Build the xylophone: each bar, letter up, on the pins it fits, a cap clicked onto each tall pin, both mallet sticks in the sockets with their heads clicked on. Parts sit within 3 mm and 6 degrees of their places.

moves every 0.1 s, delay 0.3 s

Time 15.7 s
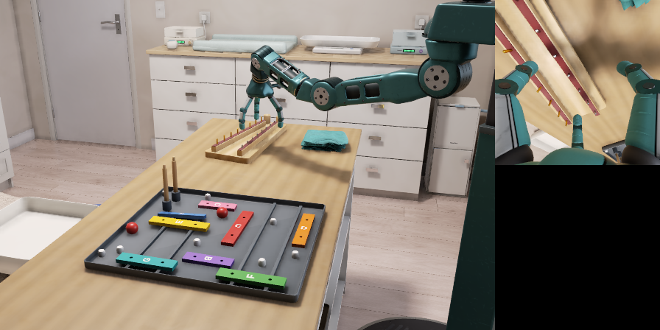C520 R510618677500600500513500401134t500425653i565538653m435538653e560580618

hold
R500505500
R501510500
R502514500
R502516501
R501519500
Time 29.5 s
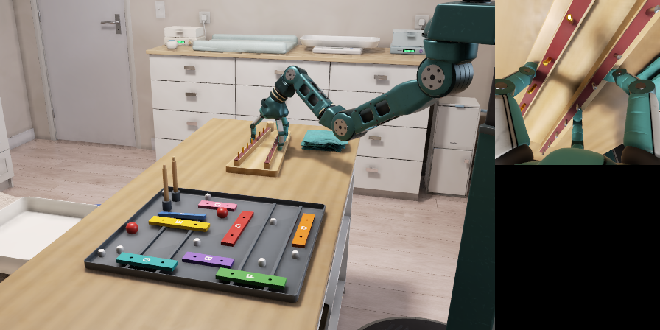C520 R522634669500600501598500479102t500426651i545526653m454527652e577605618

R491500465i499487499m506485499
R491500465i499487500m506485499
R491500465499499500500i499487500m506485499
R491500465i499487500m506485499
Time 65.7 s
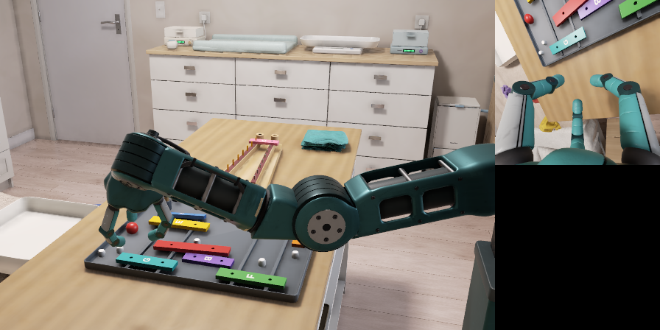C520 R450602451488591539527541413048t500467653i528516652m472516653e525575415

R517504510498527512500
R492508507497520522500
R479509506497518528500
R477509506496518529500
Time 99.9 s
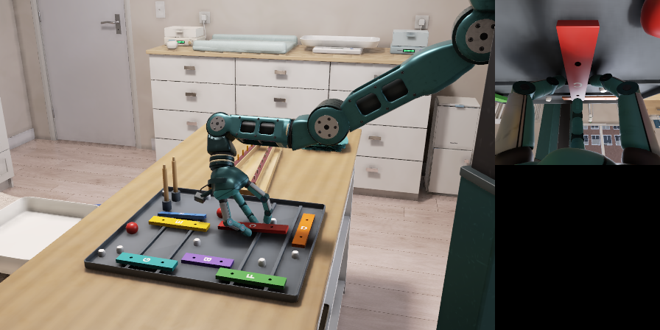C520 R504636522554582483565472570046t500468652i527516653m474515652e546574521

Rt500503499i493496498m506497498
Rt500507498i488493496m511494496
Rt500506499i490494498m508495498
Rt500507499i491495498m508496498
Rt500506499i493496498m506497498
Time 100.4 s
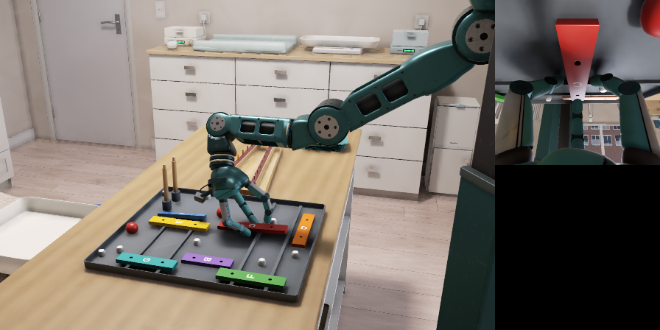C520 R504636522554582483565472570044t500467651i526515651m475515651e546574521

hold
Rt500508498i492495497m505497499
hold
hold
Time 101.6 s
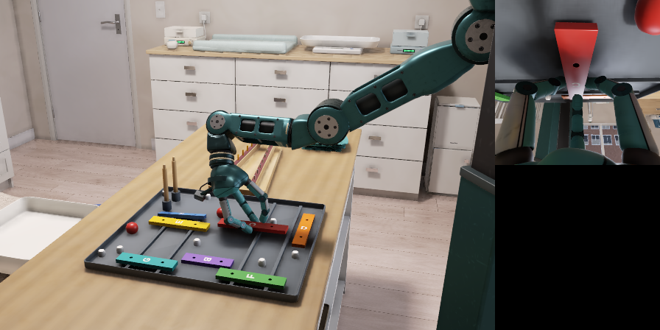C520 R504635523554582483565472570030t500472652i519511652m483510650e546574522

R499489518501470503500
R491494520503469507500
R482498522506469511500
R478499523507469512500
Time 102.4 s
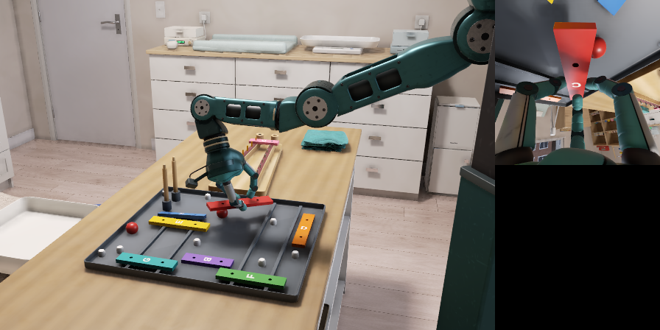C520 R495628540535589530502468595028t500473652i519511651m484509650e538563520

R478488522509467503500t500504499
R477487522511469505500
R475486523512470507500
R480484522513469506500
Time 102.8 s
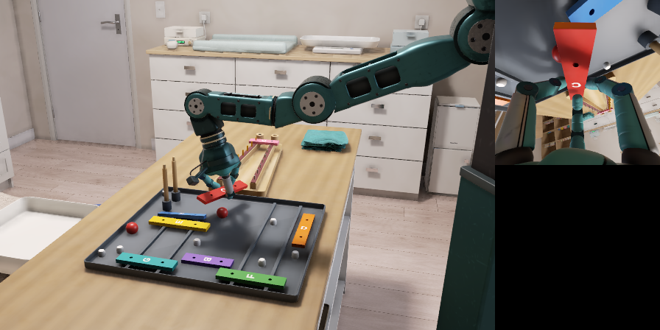C520 R484624551507586551461455581028t500473652i519511651m484509650e536560518

R486481522514469504500i496498499
R494481521514470501500t500505498i495497498m501499499
R501482521513470496500t500504498i496498498m499500500
R509486519512470491500t500505498i494497497m501500499
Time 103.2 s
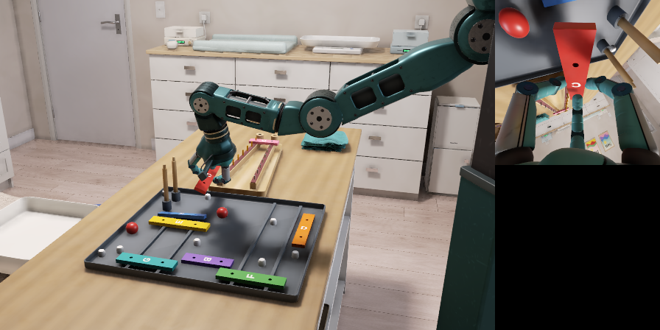C520 R474617561474575561435439546028t500473652i519511651m484509650e540568517

R515491518510470488500t500506498i493496497m502499499
R521498515507471484500t500507498i492496497m503498499
R525503513505473481500t500508497i491495496m504498498
R528508511501473480500t500509497i490494495m504498498
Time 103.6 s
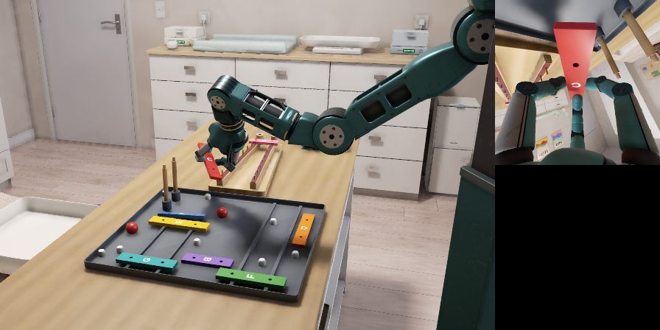C520 R475610570452567557419441502028t500473652i519511651m484509650e548578517

R529512509498473480500i489494495m504498498
R524514511497472483500
R516513514497472488500t500509497m501499500
R508512517499474493500t500508497i492495496m498501501
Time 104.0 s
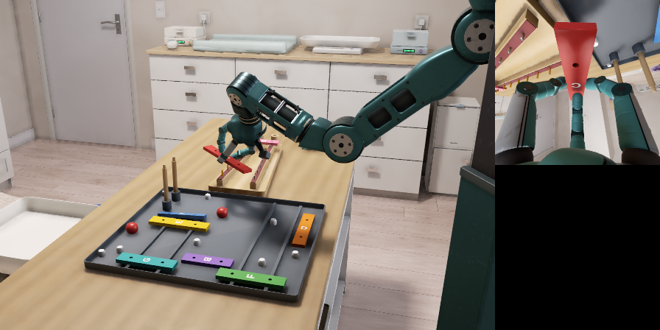C520 R486612575452578540414465464024t500473652i519511651m488507648e555584521

R502511517500477497500t500505499i495498499m494503503
R499511513500485499500t500504499i497498499m494504503
R498509507500494500500t500505498i495497498m496502501
R499506503t500504498i496498498m498501501
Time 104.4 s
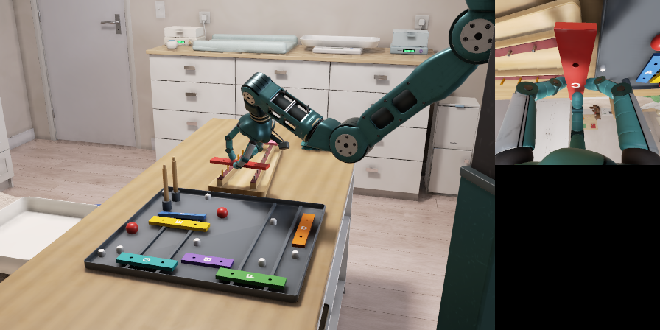C520 R492618581453587518430476433023t500473652i518511651m489506648e560586526

R500503502500499501500
R500502501t500504499i495498498
R500500500500500500500
hold
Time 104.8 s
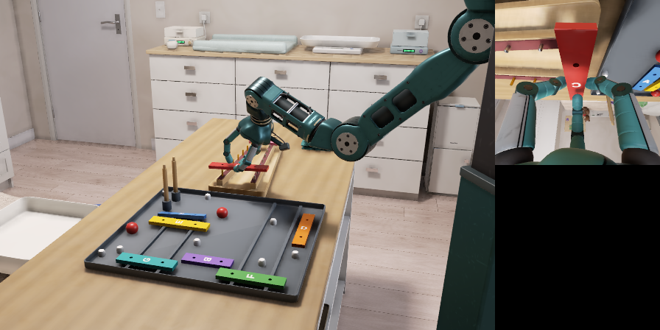C520 R492621584452587513436476427028t500473652i519511652m484509650e561586529

hold
R500500500
R500500500
hold
R500501500500500502500
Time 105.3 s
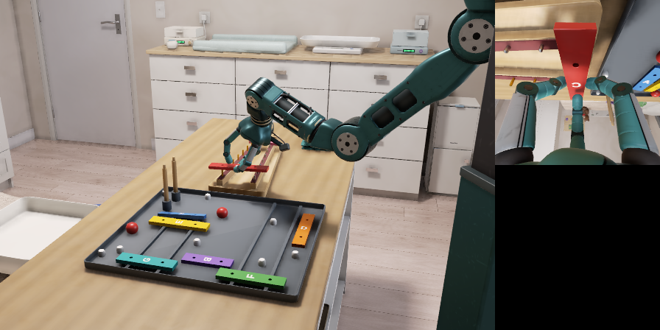C520 R491621584452587513437476426029t500473652i519511652m484509650e562586529

R501503500500500503500
R502506500500500503500
R501507500
R500509500
R500509500
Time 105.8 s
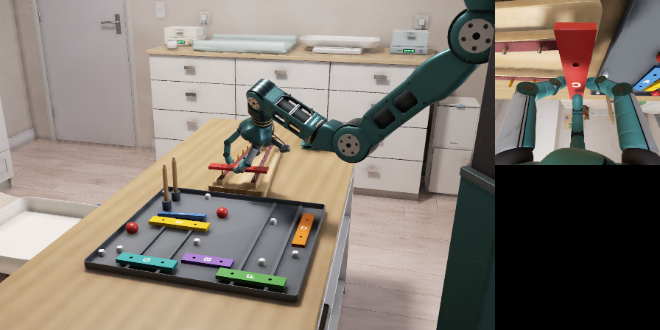C520 R492622584450586513437474426029t500473652i519511652m484509650e563587529

R500508499
R500507499
hold
hold
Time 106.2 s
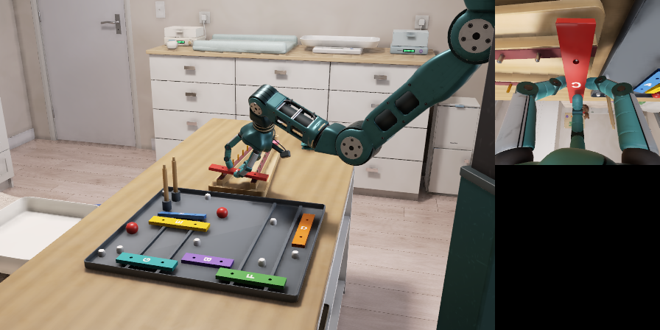C520 R492626584448585513438474426028t500473652i519511652m484509650e564588528

hold
R501493500
R501486500
R500485500
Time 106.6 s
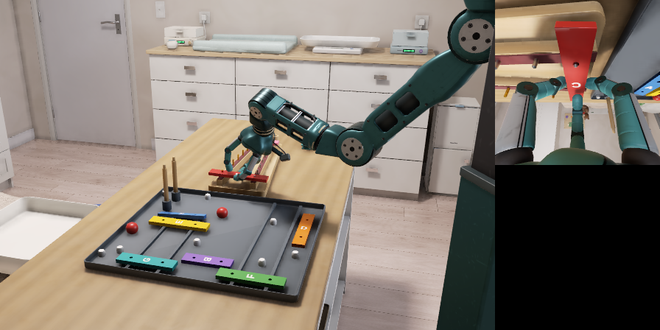C520 R492628584448585513438474426028t500473652i519511652m484509650e564589528

R500487500
R501491500
R501495500
Ri494498498
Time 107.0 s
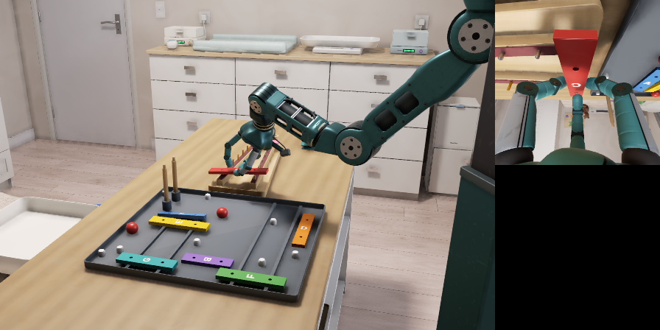C520 R492623584448585513438474426028t500473652i519511652m484509650e564588528

R501498500t500505498i493497497m502499499
Rt500504499i495498498m499500500
Ri495498498m500500499
Rt500505498i493497497m501499499
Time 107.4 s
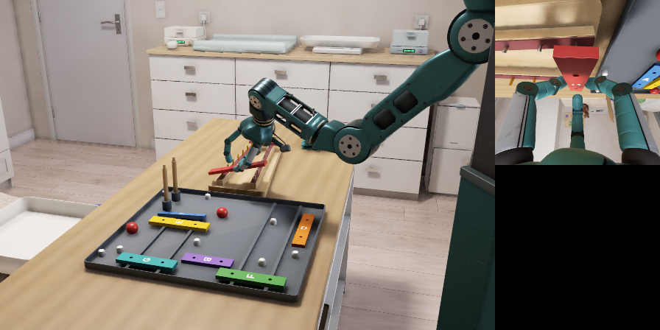C520 R492621584449585513438474426028t500473652i519511652m484509650e563587529

Rt500504498i495498498m499500500
Ri495499499
R501501500501500502500t500505499i494498498m500500501
R502502499501500504500t500504499i495498498m499500501
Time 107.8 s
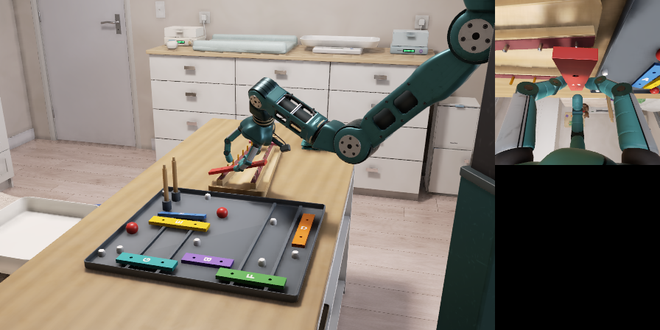C520 R492621584448585513438474426028t500473652i519511652m484509649e563587529

R503502499502500505500i495498498
R503502499502500506500i495498498
R503504499502500507500i495498498
R503504499503500507500i495498498
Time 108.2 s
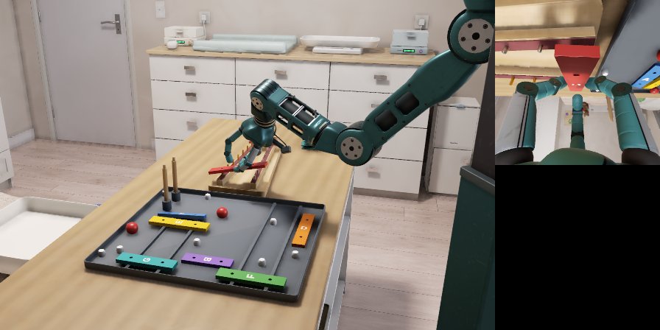C520 R492621584446583514439472426028t500473652i519511652m484509650e565589528

R503503500503500506500i495498498
R502503499502500506500i495498498
R502505499502500506500i495498498
R502505499503500506500i495499498
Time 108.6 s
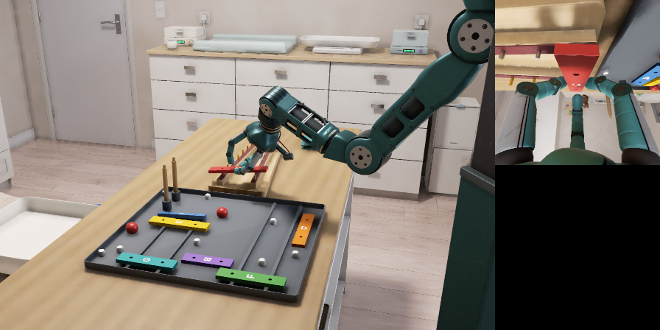C520 R493623583438577517442470425029t500473652i519511652m484509650e570593525

R502506499502500506500i495499498
R502507499501500504500i495499498
R501506500501500502500i494498498m501500500
R501505500t500505498i493498497m502499499
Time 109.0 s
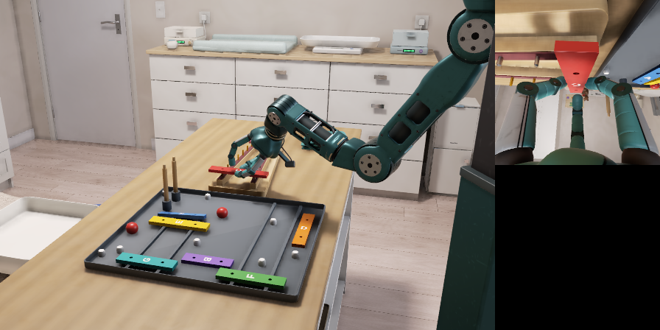C520 R493624583432570519444467424029t500473652i519511652m484509650e575597523

Ri494498498m501500500
Ri493498497m501499499
Rt500506498i492497497m502499499
Rt500507497i490496496m503498498
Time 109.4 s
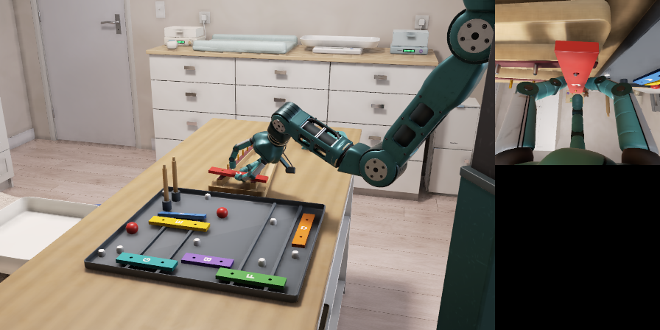C520 R493627583429567520446466423028t500473652i519511652m484509650e577599521

Rt500508497i489496495m504498498
Rt500509497i488495495m504498498
Rt500507498i491496496m502499499
Rt500502499i497499499m499500500
Rt500499500i501500500m497502501
Rt500499500i501501500m496502501
Rt500498500i502501500m496502501
R500500500
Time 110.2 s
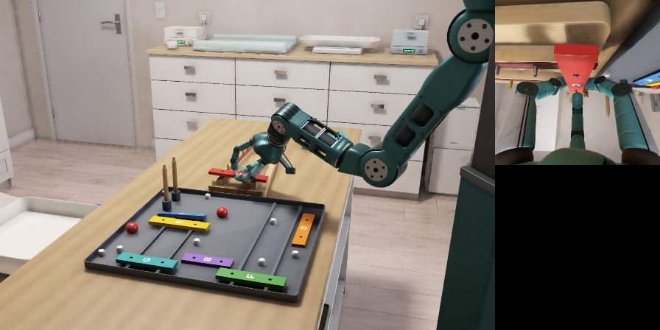C520 R493627583429567520446466423025t500473652i519511651m489507648e577599521

hold
hold
Rt500501500i502501500m496503501
Ri503502500m494504502
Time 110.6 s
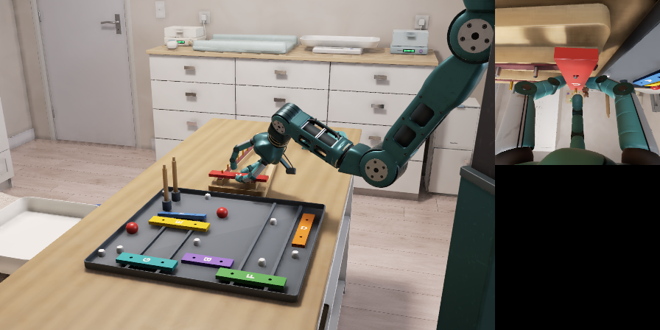C520 R494627583429567520446466423031t500470652i521512652m484509649e577599521

Rm493504502
R501498501t500498500i504502501m494504502
R504492503t500492500i508505501m490506502
R508484507500501499500t500487500i513507500m486508501
R517476515500503496500t500483500i516509500m483510501
R527471524501505493500t500482500i517510500m483510500
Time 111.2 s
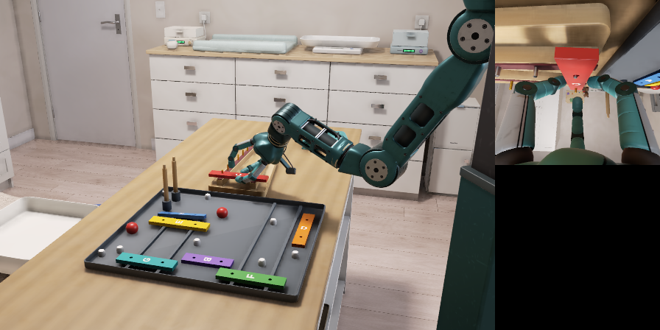C520 R494627583429567520446466423038t500471652i524514652m478513651e577599521

R535469530501508490500t500482500i517510500m483510500
R540469534501509488500t500482500i516509500m483510500
R542469536501510486500t500482500i516509500m483510500
R542469537501511485500t500482500i516509500m484510500
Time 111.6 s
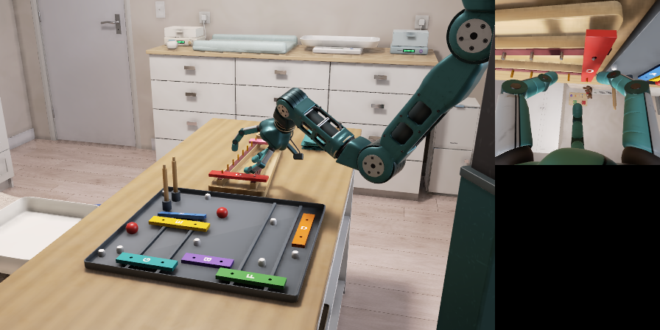C520 R501617589434571524441470425075t500453652i540523652m461523653e576597525

R541469537500511485500t500485501i516509500m484509500
R541470537499511485500t500485499i516509498m484509498
R542473537498511485500t500486496i516509494m484509494
R543478538498511485500t500481491i516509491m485509491
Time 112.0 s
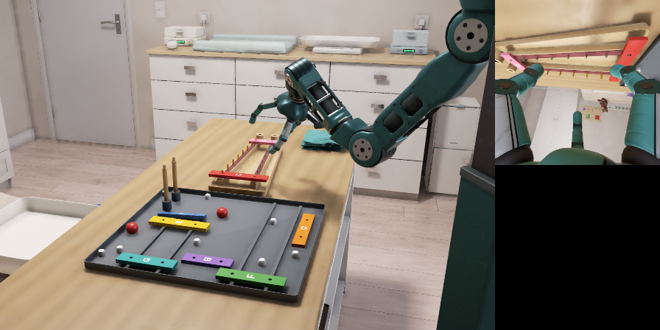C520 R519604605453582533426484435121t500430653i559534653m440534653e573590535

R545486540498511486500t500483491i513507492m488507492
R545494540498510487500i508505494
R541503536498508489500m496502497
R535508531498506492500t500500499
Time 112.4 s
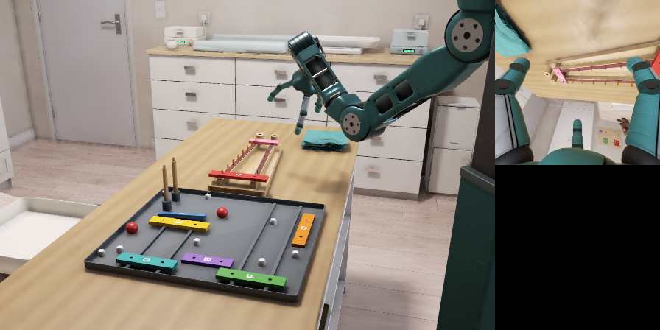C520 R539593621478590536415500448148t500411649i578545648m421545648e570579549

R524509522499504495500
R514508513500503497500
R507504505
R502501501
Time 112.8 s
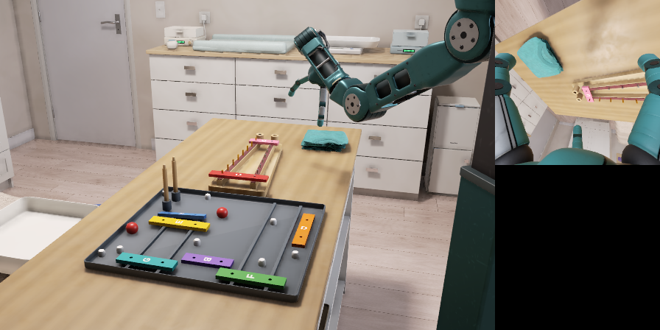C520 R557593636497594534410512459148t500399643i586550643m414550643e574571559

hold
hold
B500500502
B500500508
